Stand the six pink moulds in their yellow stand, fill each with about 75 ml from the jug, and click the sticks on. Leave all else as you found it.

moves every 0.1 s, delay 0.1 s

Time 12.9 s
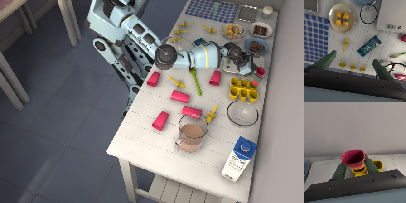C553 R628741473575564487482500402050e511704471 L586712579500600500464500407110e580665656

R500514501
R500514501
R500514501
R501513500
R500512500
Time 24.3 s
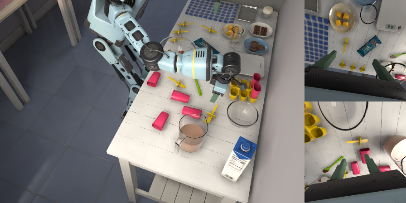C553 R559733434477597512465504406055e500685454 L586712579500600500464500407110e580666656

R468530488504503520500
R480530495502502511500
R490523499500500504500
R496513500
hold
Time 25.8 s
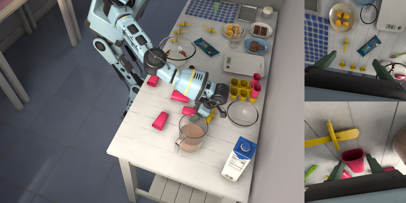C553 R544763434459590516462500407066e499698457 L586712579500600500464500407110e580665656

hold
R500500500500499500481
hold
R500500500500500500500
hold
R500498500
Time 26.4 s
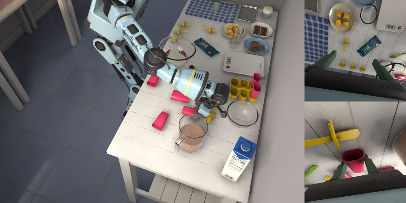C553 R544763434459590516463500407050e499698457 L586712579500600500464500407110e580665656

R500486500500500500496
R501471501
R504455502
R508443504500500498500e496471489
R519443510499499489500e489464484
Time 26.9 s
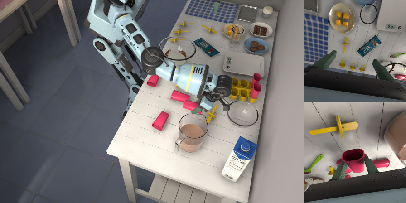C553 R546748434460590516463500407050e497694454 L586712579500600500464500407110e580665656

R531450515497498479500
R541465520495498469500
R549479523493497462500
R551491523492496460500
R554495523490496460500
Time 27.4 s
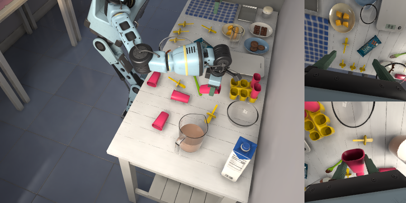C553 R566728444510599506470508405050e487684446 L586712579500600500464500407110e580666656

R553499522489497460500
R553502522489497460500
R551505520489498463500
R547507519489498466500
R545512517490498471500
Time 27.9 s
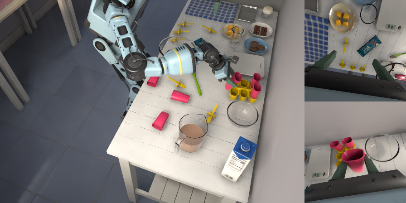C553 R594728455572569490480506402050e479694446 L586712579500600500464500407110e580666656

R542519513493499480500
R536524508496500489500
R525523502
R514516498499501499500
hold
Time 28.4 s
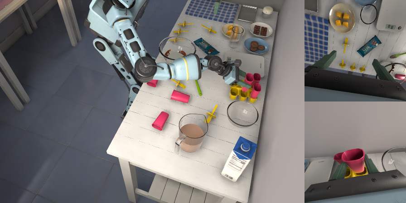C553 R612738460587547486483502401050e488708455 L586712579500600500464500407110e580666656

R500503500
hold
hold
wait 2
R500501499
hold
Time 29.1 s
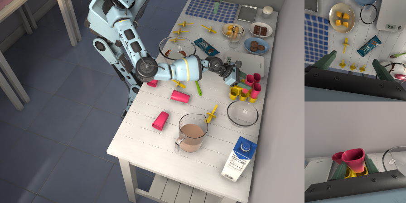C553 R613739460587547485482501402050e489709457 L586712579500600500464500407110e580666656

hold
hold
R500506500498499500500
R500512500497499501500
R500514500498500501500
R500514501
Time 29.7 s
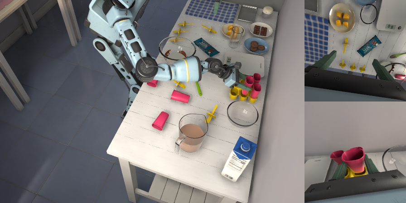C553 R613742460587548485483499401050e490711458 L586712579500600500464500407110e580666656

R500514500
R500514499
R500513499
R500512500e501503503
R500508500e501500501
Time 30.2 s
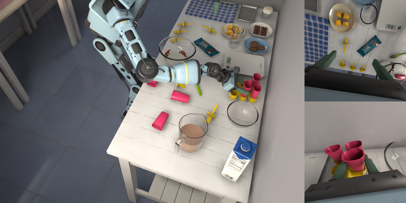C553 R613749460587548484483498401050e490714459 L586712579500600500464500407110e580666656

hold
hold
hold
R500500500500500500510
R500500500500500500505
hold
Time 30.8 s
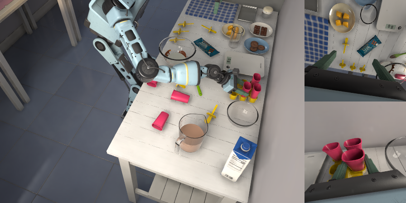C553 R613751460587547484483498401050e490714460 L586712579500600500464500407110e580665656

hold
R494497501
R483491503
R471481503
R462470501
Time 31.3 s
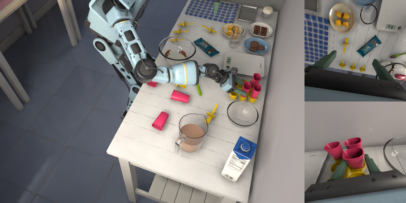C553 R610750460587547484483498401055e486714458 L586712579500600500464500407110e580665656

R455467495507502501500
R450472488520504503500
R449480482529506505500
R449486478532508507500e454462480
R450491476533509508500e456461485
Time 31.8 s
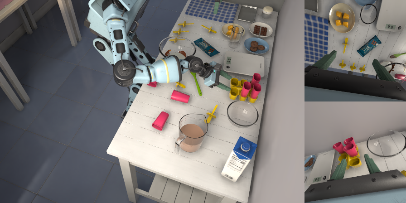C553 R582734455583556494475527407055e459698443 L586712579500600500464500407110e580666656

R451494476532510509500
R452494475531511510500e463472496
R451496473532513512500e466475499
R449498472532514514500
R448498471532515516500
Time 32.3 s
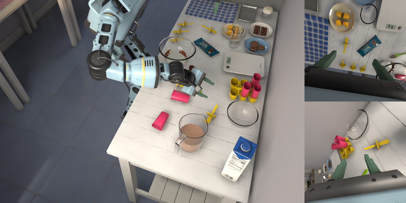C553 R558732443573568512452563439055e442685441 L586712579500600500464500407110e580666656

R448499471531516518500
R448500471530517520500
R449502472529517521500
R449503472527517522500
R450506473525518524500
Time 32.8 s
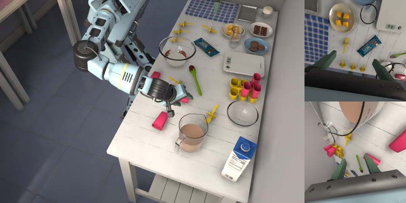C553 R527731426553577536417555503055e431674442 L586712579500600500464500407110e580666656

R453510475523518526500
R455514477522518527500
R464521483517515523500
R474528490512511518500
R485528496506506511500
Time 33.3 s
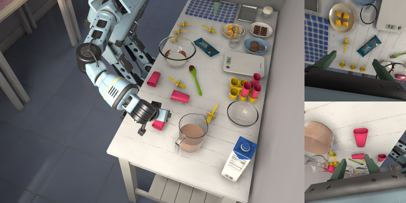C553 R504738414532579553410508543055e437681441 L586712579500600500464500407110e580666656

R494524500
R499514501
R500505501
hold
hold
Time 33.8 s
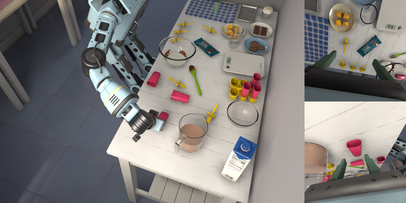C553 R501746414529579554412500547055e438684441 L586712579500600500464500407110e580666656

R502512506500500500512
R504523511
R505529514
R505529513
R505526511
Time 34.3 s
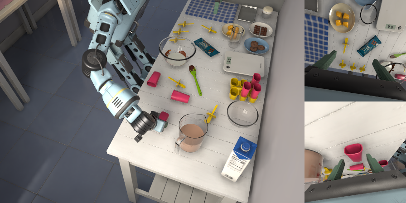C553 R503756419529579555411500546067e438686441 L586712579500600500464500407110e580666656

R504520508
R502511504
hold
R500500500
hold
R500500500500500501481
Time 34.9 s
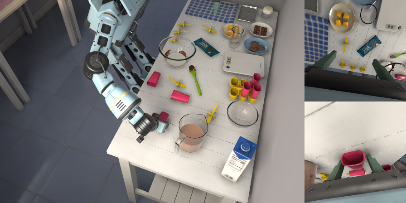C553 R504763421529579554411500546067e439689442 L586712579500600500464500407110e580666656

hold
hold
R500500500500500499495
hold
hold
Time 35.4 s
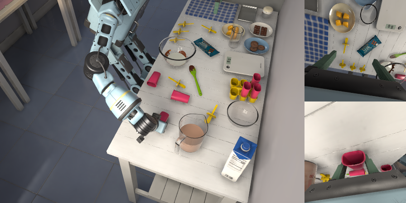C553 R504763421529579554411500546050e439689442 L586712579500600500464500407110e580666656

R500497500
R501486500
R502471501
R506456504
R513446508500499499500
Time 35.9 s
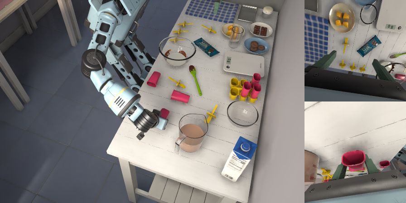C553 R505754422529579554411500547050e437686442 L586712579500600500464500407110e580666656

R525447514496495494500
R536454521490489487500
R546466526484484481500
R553475528480481476500
R556484530477479476500e511506498
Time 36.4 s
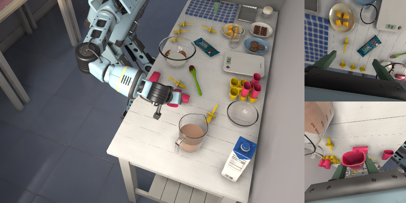C553 R523730432537581546407527526050e434678441 L586712579500600500464500407110e580666656

R557489530474479477500
R558493531473478478500
R557497531472479480500
R557498531471479482500
R557500530470480484500
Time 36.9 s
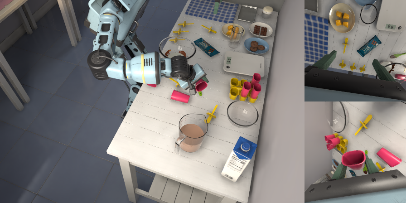C553 R558726451557579522431561461050e450689441 L586712579500600500464500407110e580665656

R558502530468480486500
R557504529467481488500e550520509
R557506529467482489500e551517513
R557508528466483491500e553516518
R557511526466484493500e554514522
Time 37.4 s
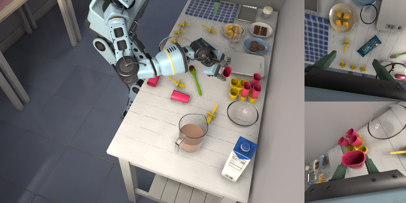C553 R586727466570572502464537414050e471698445 L586712579500600500464500407110e580666656

R556514524469486495500e553511526
R551518519479491497500
R542520513489496499500
R529522506
R518519500
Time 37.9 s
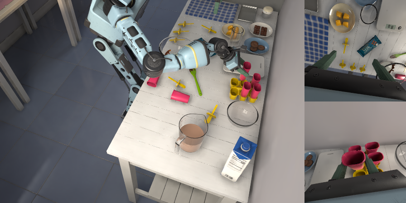C553 R613735477576564488484501401050e497704459 L586712579500600500464500407110e580665656

R508512497
R502505498
hold
hold
hold
R499507500499500501500
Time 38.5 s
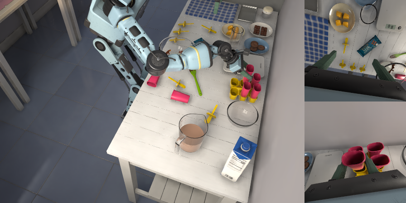C553 R617739477575565487483501401050e501706463 L586712579500600500464500407110e580665656

R499513501498500501500
R499515501
R499515500499501500500
R500515500
R500515500
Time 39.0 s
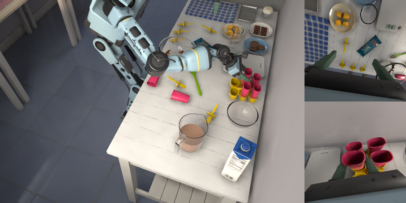C553 R616746477575565485482498402050e501708464 L586712579500600500464500407110e580665656

R500514499
R500514499
R500507500
hold
hold
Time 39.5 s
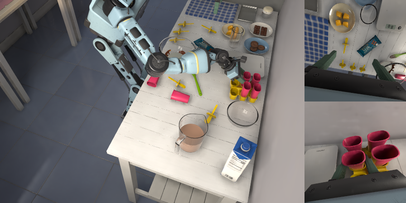C553 R616752477575565485482498402050e501711466 L586712579500600500464500407110e580665656

R500501500500500500510
R500501500500500500505
hold
hold
R498498500
R491492501e494495491
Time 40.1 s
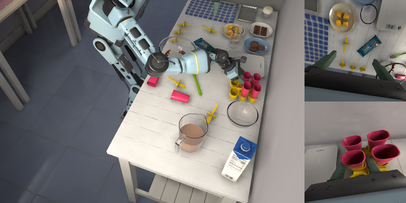C553 R616752477575565485482498402055e501711466 L586712579500600500464500407110e580665656

R482483503
R472471504
R464463504502500501500
R456466503510503502500
R450473502519508503500e462488476
